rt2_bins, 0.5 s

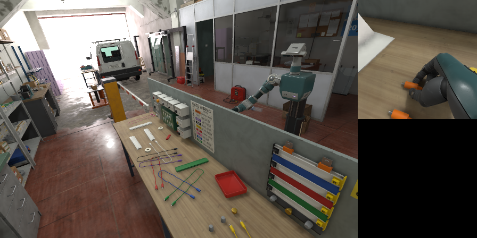R 634 -187 874, -5 59 -81, 100 3 -4, 2, tips 15 34 124, 16 58 125, 6 44 67, -10 40 59, -21 39 54. Base. Camera 1619 817 1763, -41 -80 -44, -86 50 -11

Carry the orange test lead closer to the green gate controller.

0 126 119 202 157 122 127 255 128 125 129 128 130 130 128 129 125 128 129 127 127 130 126 128 128 128
